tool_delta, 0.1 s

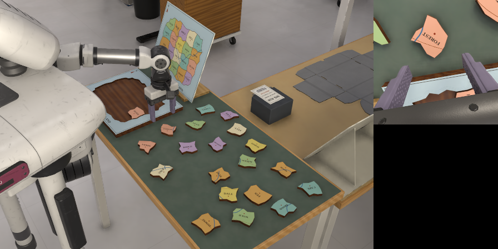R -89 911 1207, 0 100 1, -80 0 -60, 73. Base. Camera 973, 0 62 78, 100 1 0

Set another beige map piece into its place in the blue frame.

R561478499501501506500 B500500500
